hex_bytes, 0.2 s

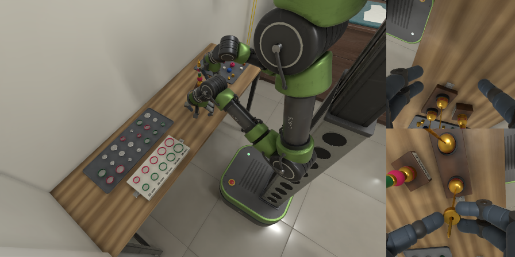R 30 667 738, -10 99 4, 72 10 -69, 13, tips 0 -16 129, 12 14 130, -12 14 131. L -20 694 574, 6 96 27, -97 0 24, 71, tips 0 45 145, 12 -43 146, -12 -43 147. Base. Camera 1629, -7 82 56, 100 8 0

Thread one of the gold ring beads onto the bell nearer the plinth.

81081590E800800800EBB8008008008008008008008067F48008008008008008006E7800800800800800800800800800800800800
